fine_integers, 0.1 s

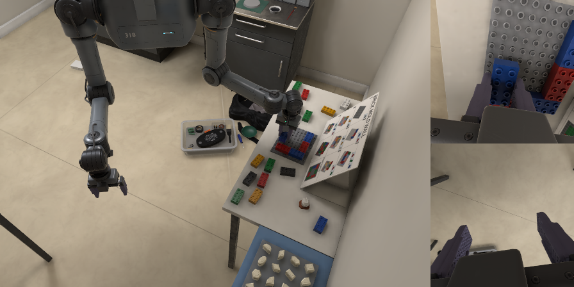R 469 -206 119, 0 0 -100, 0 -100 0, 94. L 205 527 58, 0 0 -100, 57 82 0, 30. Base. Camera 1117 143 1193, -62 5 -79, 9 100 -1
46884,-20598,11888,31411,0,0,9400,20458,52735,5810,9342,29959,64,3030,0,0,0

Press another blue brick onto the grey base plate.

46891,-20563,11876,31416,0,-1,9400,20418,52733,5823,9344,29954,52,30,-5,-17,3
